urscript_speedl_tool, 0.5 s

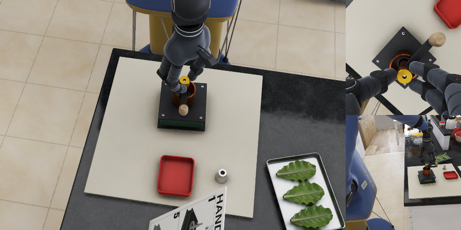R 48 965 681, 0 100 0, -81 0 -58, 18, tips 0 -22 176, 15 19 178, -15 20 178. Camera 1122, 2 86 51, 100 -2 0

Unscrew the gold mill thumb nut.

speedl(in_tool([0.005, 0.001, -0.001, 0.00, 0.00, 1.92]), a=5)
rq_move(209)
set_thumb([0.000, -0.006, 0.000])
set_index([0.000, 0.007, 0.000])
set_middle([0.000, 0.005, 0.000])
